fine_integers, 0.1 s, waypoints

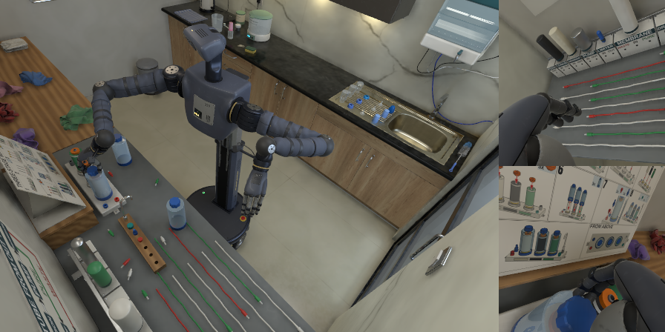R 576 -267 1066, 0 1 -100, 51 -86 0, 45, tips 15 16 125, 25 75 126, 6 76 126, -10 42 56, -22 41 51. L 359 429 1211, 0 0 -100, -94 -34 0, 96, tips 15 12 123, 21 -106 124, 4 -106 125, -13 -107 122, -28 -104 102. Base. Camera 915 701 2079, -60 -31 -74, -56 82 11
57564,-26679,106573,-30272,-8212,-72,4459,1526,1621,12462,2466,7533,12604,623,7627,12593,-978,4154,5647,-2166,4122,5084,35943,42899,121086,25698,-18042,23,9600,1508,1201,12308,2107,-10569,12422,399,-10622,12529,-1252,-10686,12156,-2812,-10440,10220,0,0,0

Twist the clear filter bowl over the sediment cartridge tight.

57560,-26700,106603,-28819,-12385,-50,5483,1528,1057,12414,2418,8229,12554,622,8263,12544,-978,4055,5847,-2116,3972,5284,36007,42916,121109,25682,-18076,2,9600,1507,1197,12309,2109,-10565,12424,399,-10619,12530,-1253,-10690,12154,-2814,-10437,10222,-2,1,3
